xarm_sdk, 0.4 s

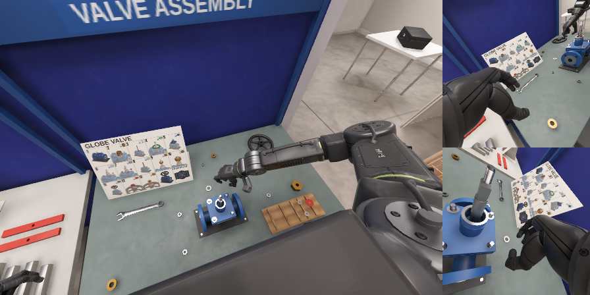R 392 -131 163, -7 1 -100, 58 81 -3, 16, tips 14 19 90, 14 59 91, 6 37 62, -9 33 55, -18 33 49. L 224 443 260, 0 -40 -92, -93 34 -14, 47, tips 13 -10 104, 20 -69 105, 5 -69 105, -8 -34 55, -18 -33 50. Base. Head -18 53. Camera 122 -23 804, 57 -19 -80, -31 -95 0
right.set_servo_cartesian([391.6, -131.0, 163.4, -178.3, -3.5, 144.2])
right.set_gripper_position(172)
right.move_thumb(13.7, 19.1, 90.4)
right.move_index(14.2, 59.2, 91.3)
right.move_middle(5.6, 37.0, 62.0)
right.move_ring(-8.5, 33.5, 55.1)
right.move_little(-18.3, 33.4, 49.4)
left.set_servo_cartesian([224.5, 443.4, 260.1, -171.0, -22.0, -113.4])
left.set_gripper_position(491)
left.move_thumb(12.6, -9.6, 104.4)
left.move_index(19.6, -68.9, 105.4)
left.move_middle(5.4, -68.6, 105.5)
left.move_ring(-8.0, -34.0, 55.2)
left.move_little(-18.2, -32.8, 49.7)
base.move(0.0, 0.0, 0.0)
head.move(-18.2, 52.9)

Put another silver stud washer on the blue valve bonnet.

right.set_servo_cartesian([352.1, -225.8, 142.3, -178.2, -2.2, 109.8])
right.set_gripper_position(169)
right.move_index(13.8, 58.3, 91.1)
right.move_middle(5.6, 36.9, 61.5)
right.move_ring(-8.6, 33.4, 55.1)
right.move_little(-18.2, 33.4, 49.4)
left.set_servo_cartesian([224.6, 443.9, 259.9, -171.1, -22.0, -113.4])
left.set_gripper_position(488)
left.move_thumb(12.5, -8.9, 104.1)
left.move_index(19.6, -68.7, 105.4)
left.move_middle(5.4, -68.4, 105.5)
left.move_ring(-8.0, -33.9, 55.6)
left.move_little(-17.4, -32.4, 50.1)
base.move(-0.1, 0.0, 0.0)
